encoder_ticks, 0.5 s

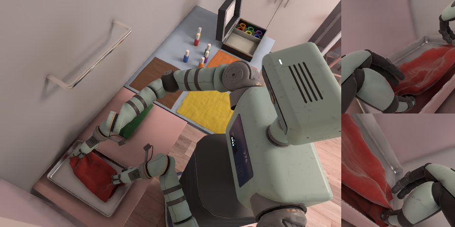R joints 47 35 -47 83 40 -44 18, 617 -111 44, 41 -7 -91, 67 70 25, 30, tips 13 18 104, 18 60 105, 3 61 105. L joints 32 8 -57 98 2 -105 143, 473 -21 43, 50 -29 -82, -76 -60 -25, 30, tips 12 -18 104, 18 -60 106, 3 -61 105. Torso joints 267. Base. Camera 379 240 969, -11 -50 -86, -99 4 11
2583,2442,1508,2988,2499,1545,2254,30,13,18,104,18,60,105,3,61,105,2414,2144,1396,3167,2071,849,3678,30,12,-18,104,18,-60,106,3,-61,105,267,0,0,2048

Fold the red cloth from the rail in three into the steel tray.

2583,2461,1517,3023,2513,1521,2265,30,13,18,104,18,60,105,3,61,105,2413,2130,1408,3187,2072,824,3661,30,12,-18,104,18,-61,106,3,-61,105,267,0,0,2048
